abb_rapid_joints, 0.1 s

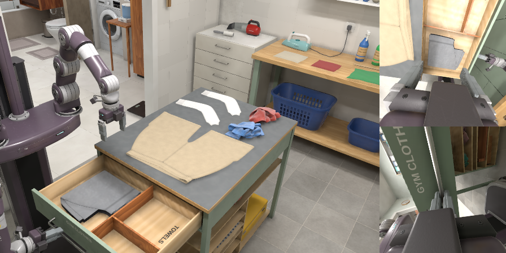R joints 30 94 31 45 -118 -80 99, 384 -150 736, 7 96 -26, 0 -26 -97, 10. L joints -6 19 -2 108 0 55 6, 433 151 1121, 0 0 -100, 0 -100 0, 94. Torso joints 760. Base. Camera 1401 -632 1911, -50 69 -52, 79 61 4
T_ROB_R: MoveAbsJ [29.9,93.8,30.8,44.7,-117.9,-80.0,98.8], vmax, fine, tool0;
T_ROB_R: g_MoveTo 9.8;
T_ROB_L: MoveAbsJ [-5.8,18.8,-1.5,108.1,0.0,54.5,5.8], vmax, fine, tool0;
T_ROB_L: g_MoveTo 94.0;
Set_torso [759.8];
Set_base [0.0,0.0,0.0];

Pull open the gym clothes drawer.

T_ROB_R: MoveAbsJ [30.5,93.9,30.7,44.8,-117.9,-80.3,99.3], vmax, fine, tool0;
T_ROB_R: g_MoveTo 5.8;
T_ROB_L: MoveAbsJ [-5.8,18.8,-1.5,108.2,0.0,54.5,5.9], vmax, fine, tool0;
Set_base [0.0,-0.2,0.0];
